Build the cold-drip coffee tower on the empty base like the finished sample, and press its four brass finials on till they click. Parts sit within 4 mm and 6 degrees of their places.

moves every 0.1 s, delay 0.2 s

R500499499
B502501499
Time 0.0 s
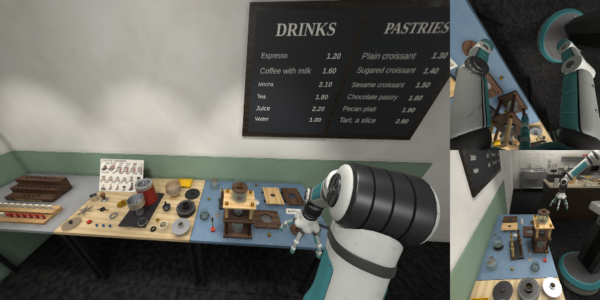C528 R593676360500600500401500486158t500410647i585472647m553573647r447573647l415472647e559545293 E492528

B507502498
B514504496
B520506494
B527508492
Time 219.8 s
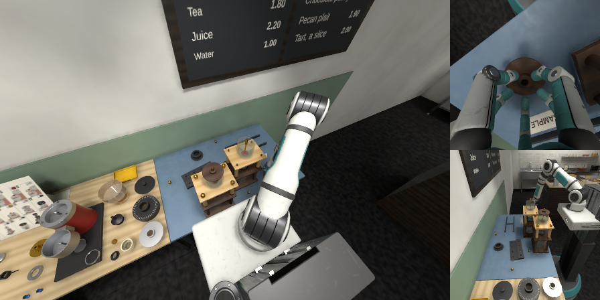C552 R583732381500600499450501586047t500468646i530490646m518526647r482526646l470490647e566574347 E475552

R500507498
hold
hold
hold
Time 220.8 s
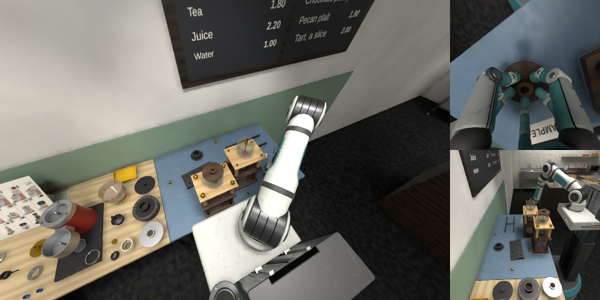C552 R583737381500600500450500586036t500474646i525492647m516521647r484521647l476492647e567579349 E475552

Rt500503498i495502497m496495497r503496497l507502497
Rt500511494i484505490m489486490r510487491l517505490
Rt500516490i476507484m484479484r515480485l525508484
Rt500512493i481505489m488484488r511485489l520507488
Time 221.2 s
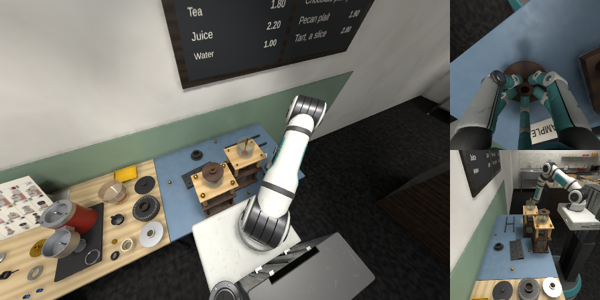C552 R583737381500600500450500586027t500479646i521494647m513517647r487517646l479493647e567579349 E475552

R500497499m488485489r511486490
R500491499
R499482499
R500468499
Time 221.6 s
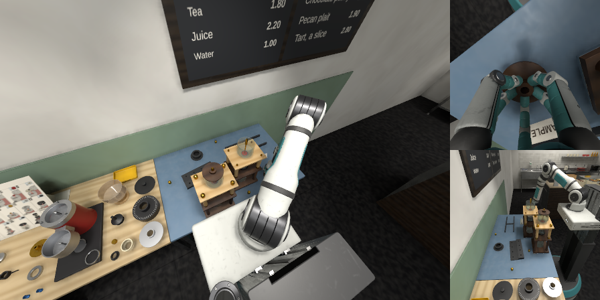C552 R583736381500600500450501586024t500480645i520494645m512516646r488516645l480493646e567579349 E475552

R500457499
R500450499t500513493i481505489m487484488r512485489l521507487
R499447498
R500445499t500515492i478506487m486482486r513483487l523508485
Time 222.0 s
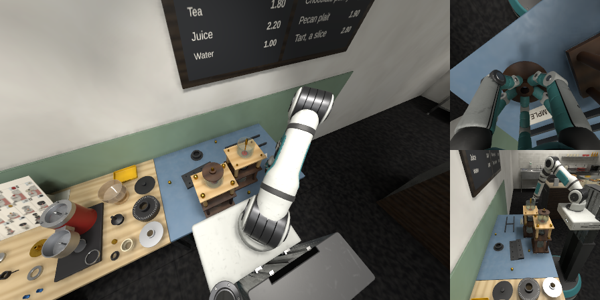C552 R583722381500600500450500586024t500480645i520494645m512516646r488516645l480493646e564569344 E475552

R500445499t500516491i475507485m484480484r515480485l526509483
R500446499500500501500t500517490i474507484m483479483r516479484l527509482
R499446499
R497446499r515480484
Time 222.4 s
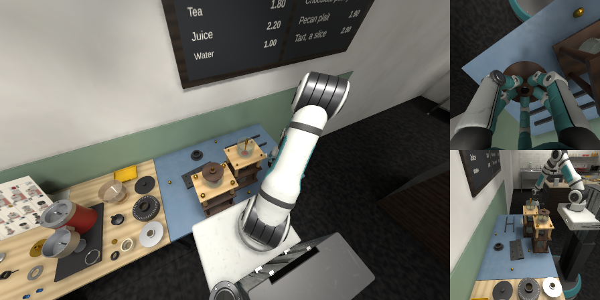C552 R583698381500600500450500586024t500480645i519494645m512516645r488516645l480494646e558553331 E475552

R495446498
R492447498
R488448498
R484449498
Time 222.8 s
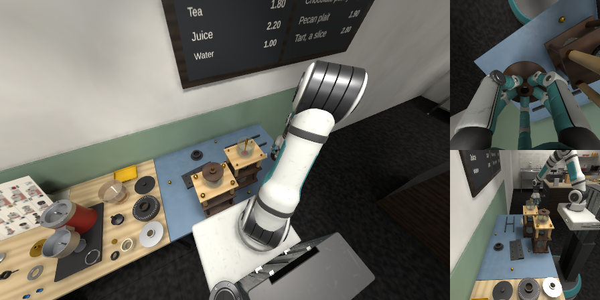C552 R581675381500600500450500586024t500480645i519494645m512516645r488516645l480493646e551542317 E475552

R480451497
R476453497
R472456497
R468459497
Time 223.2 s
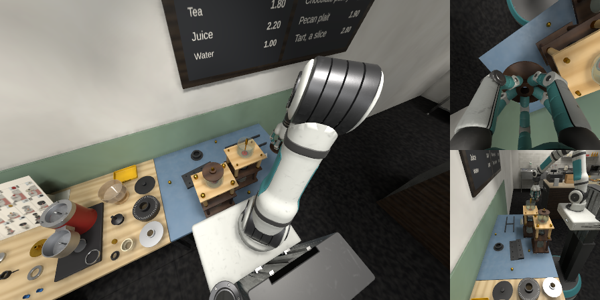C552 R574653380500600500450500586024t500480645i519494645m512516645r488516645l480493646e542535303 E475552

R465461496
R462464496
R459467496i474506483r516480484
R457470496
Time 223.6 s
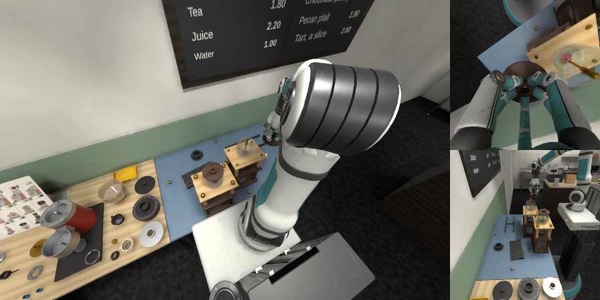C552 R560635379500600500450500586024t500480645i519494645m512516645r488516645l480493646e535531290 E475552

R456474496
R460482496
R466491497
R475502498
